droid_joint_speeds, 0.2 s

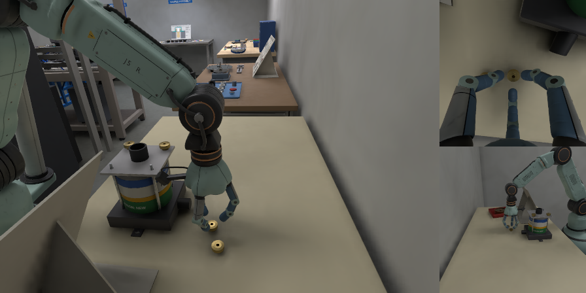R joints 3 16 103 1 51 -71, 454 -23 38, -1 0 -100, 38 93 0, 35, tips 0 -26 146, 22 12 146, -22 13 146. Torso joints 168. Base. Camera 500 -430 431, -4 88 -47, 100 2 -5

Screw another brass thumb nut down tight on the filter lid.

[0.00, 0.03, 0.01, 0.00, -0.03, 0.00, 0.75, 0.000, 0.000, 0.000, 0.000, 0.000, 0.000, 0.000, 0.000, 0.000, 0.000, 0.000, 0.000, 0.00]
